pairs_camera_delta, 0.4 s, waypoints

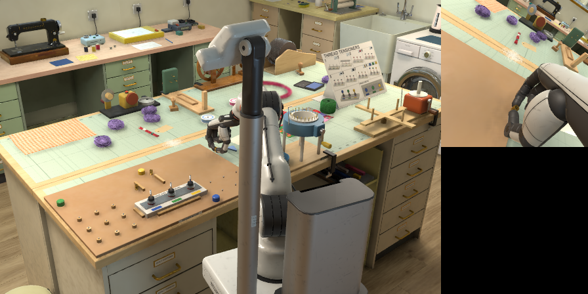R -18 21 2204, -10 92 38, -61 -36 70, 0, tips 25 51 154, 26 79 156, 9 62 95, -14 58 85, -30 58 76. Base. Camera 1042, 0 -89 -45

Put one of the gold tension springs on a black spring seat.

position x=-21 y=-9 z=-82 rotation rx=-0.1 ry=+0.0 rz=-0.1 thumb thumb_x=+1 thumb_y=+6 thumb_z=-2 index index_x=+1 index_y=-7 index_z=-3 middle middle_x=+0 middle_y=+2 middle_z=-5 ring ring_x=-1 ring_y=+2 ring_z=-5 little little_x=+0 little_y=+2 little_z=-4 | base forward=+0 left=+0 turn_left=+0.0
